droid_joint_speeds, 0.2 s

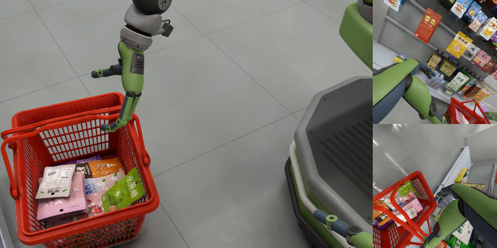R joints 20 43 1 107 -35 -6 -88, 679 -393 438, 54 -46 -71, 19 88 -43, 113, tips 15 -21 143, 23 107 144, 6 107 144. L joints 18 54 1 133 -37 -71 46, 572 111 495, 37 -84 -39, -93 -36 -10, 118, tips 15 27 141, 23 -110 144, 6 -110 144. Torso joints 121. Camera 867 278 1040, -36 -60 -71, -86 51 0

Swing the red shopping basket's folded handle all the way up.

[-0.07, -0.08, -0.04, 0.12, 0.21, -0.04, -0.17, 0.00, 0.000, -0.005, -0.003, 0.000, 0.000, 0.000, 0.000, 0.000, 0.000, 0.00, 0.00, 0.00, 0.00, 0.00, 0.00, 0.00, 0.00, 0.000, 0.000, 0.000, 0.000, 0.000, 0.000, 0.000, 0.000, 0.000, 0.000]
